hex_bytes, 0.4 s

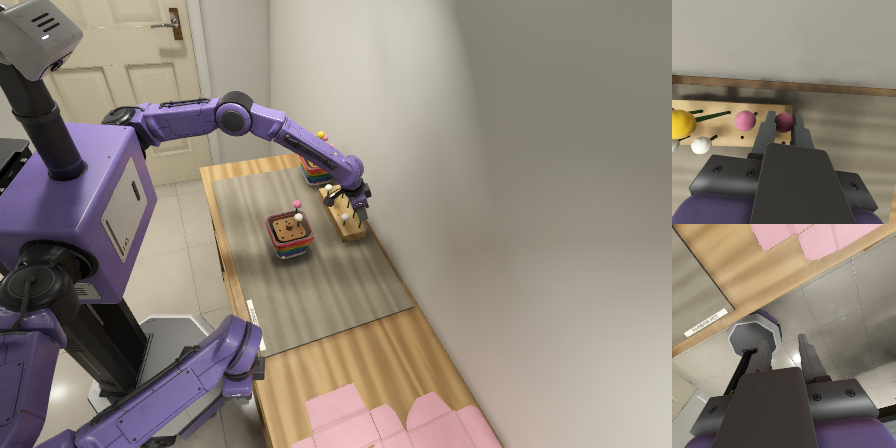R -94 799 256, 0 100 0, 9 0 -100, 40. L 191 868 843, 36 93 10, 27 0 -96, 25. Base. Camera 989, 9 74 67, 99 -12 0

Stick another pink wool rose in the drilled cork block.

800800800800800800925904809515800800800C41800800800
